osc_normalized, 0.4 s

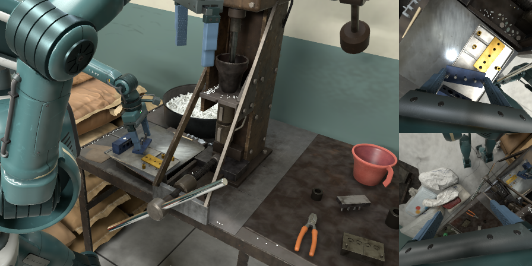R 358 -213 596, 0 0 -100, 0 100 0, 110. L 411 303 106, 21 -15 -97, -60 -80 0, 86. Base. Camera 87 -818 800, 38 78 -49, 91 -41 6

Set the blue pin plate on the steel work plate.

[0.000, 0.000, 0.000, 0.000, 0.000, 0.000, -1.00, 0.116, 0.053, 0.008, -0.001, 0.005, 0.694, -0.35, 0.000, 0.000, 0.000]
